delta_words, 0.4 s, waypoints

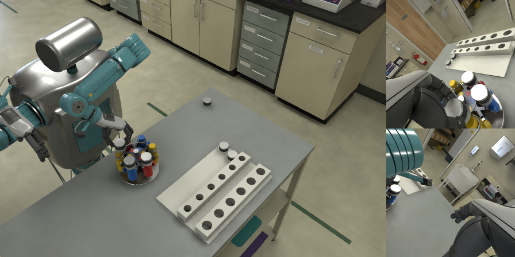R -464 694 625, 0 100 0, 82 0 -57, 96, tips 15 -12 123, 21 106 124, 4 106 125. L -259 836 775, 1 100 0, -94 1 -34, 32, tips 16 -24 124, 21 -71 125, 4 -71 125. Base. Camera 1016, 0 70 71, 100 -1 0

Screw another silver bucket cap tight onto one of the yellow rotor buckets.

R right 1t500500500i500500500 L left 9 down 10 near 2 ccw 2 tipleft 1 close 15t503477493i499516496m500507498 B500500500
